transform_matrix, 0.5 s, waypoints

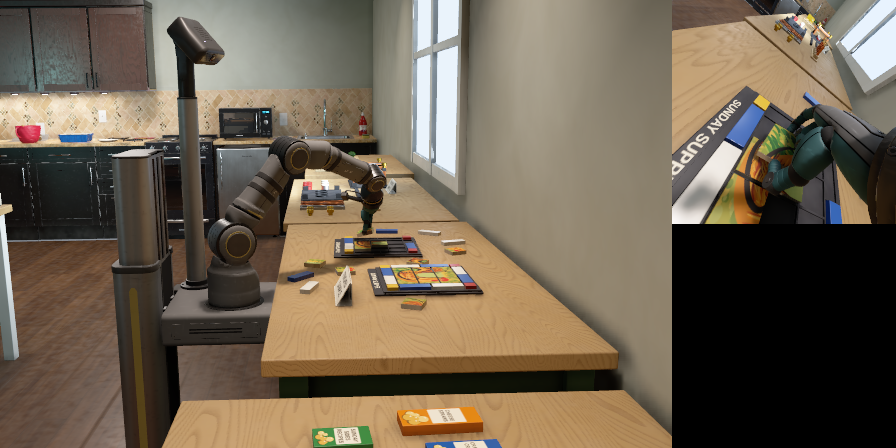R 423 376 47, -12 2 -99, 19 98 -1, 28, tips 13 12 91, 13 68 92, 5 38 52. Base. Camera 256 -1680 476, 4 98 -19, 100 -4 -1
matrix: -0.974 0.191 -0.124 0.423 0.191 0.981 0.017 0.376 0.125 -0.007 -0.992 0.047; gripper: 0.028; thumb: 0.013 0.012 0.091; index: 0.013 0.068 0.092; middle: 0.005 0.038 0.052
base: 0.000 0.000 0.000

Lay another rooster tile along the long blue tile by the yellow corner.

matrix: -0.993 0.048 -0.106 0.414 0.048 0.999 0.001 0.416 0.106 -0.004 -0.994 0.034; gripper: 0.013; thumb: 0.013 0.016 0.090; index: 0.014 0.062 0.091; middle: 0.005 0.037 0.053
